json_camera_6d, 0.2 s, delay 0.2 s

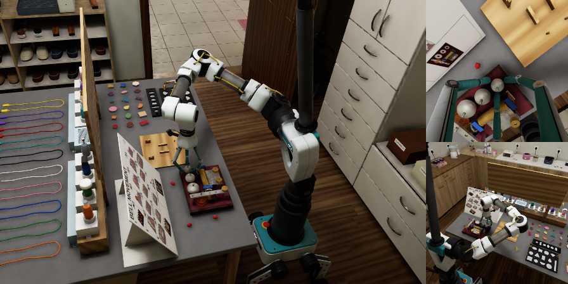R -109 114 1605, -5 75 67, 82 -36 46, 37, tips 0 -24 199, 22 13 199, -22 13 199. Base. Camera 1228, 6 -74 -67
{"arm": {"position": [-0.109, 0.114, 1.605], "rotation": [-0.576, -0.563, 0.592, 0.816, -0.357, 0.455], "gripper": 0.037, "thumb": [0.000, -0.024, 0.199], "index": [0.022, 0.013, 0.199], "middle": [-0.022, 0.013, 0.199]}, "base": [0.000, 0.000, 0.000]}

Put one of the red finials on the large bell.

{"arm": {"position": [-0.109, 0.105, 1.596], "rotation": [-0.576, -0.563, 0.592, 0.816, -0.356, 0.455], "gripper": 0.038, "thumb": [0.000, -0.026, 0.199], "index": [0.023, 0.013, 0.199], "middle": [-0.022, 0.013, 0.199]}, "base": [0.000, 0.000, 0.000]}
